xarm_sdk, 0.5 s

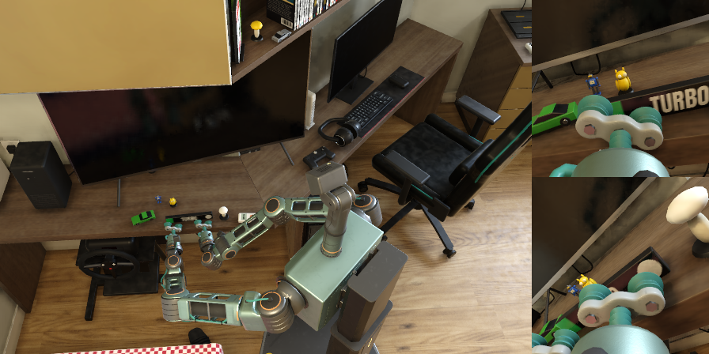R 643 46 797, 84 -55 -2, -48 -73 -49, 40. L 727 140 799, 77 -64 1, -55 -67 -49, 40. Camera -314 716 2515, 42 -47 -78, -75 -66 0
right.set_servo_cartesian([643.3, 46.2, 797.1, -91.8, -60.7, -121.5])
right.set_gripper_position(850)
left.set_servo_cartesian([727.1, 140.1, 799.2, -89.2, -60.4, -130.6])
left.set_gripper_position(850)

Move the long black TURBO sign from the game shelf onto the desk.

right.set_servo_cartesian([596.1, 84.4, 821.0, -91.1, -60.6, -110.9])
left.set_servo_cartesian([679.6, 178.8, 821.6, -89.0, -60.4, -130.9])
